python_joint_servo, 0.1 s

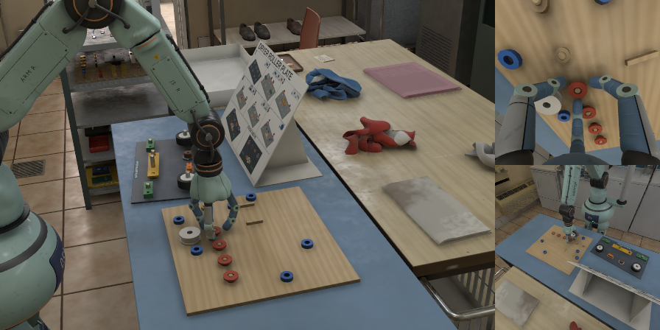R joints 3 36 113 1 26 47, 452 -19 887, 0 0 -100, 63 -77 0, 42, tips 0 -29 147, 25 14 146, -25 15 146. Torso joints 321. Base. Camera 260 -1212 1685, 20 86 -47, 97 -25 -4
arm.servo_j([0.045, 0.634, 1.980, 0.016, 0.459, 0.827])
arm.gripper.move(0.042)
arm.move_thumb(0.000, -0.029, 0.147)
arm.move_index(0.025, 0.014, 0.146)
arm.move_middle(-0.025, 0.015, 0.146)
torso.move(0.321)
base.move(0.000, 0.000, 0.000)

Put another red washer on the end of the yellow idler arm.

arm.servo_j([0.045, 0.639, 1.979, 0.016, 0.454, 0.827])
arm.move_index(0.025, 0.015, 0.146)
arm.move_middle(-0.026, 0.015, 0.146)
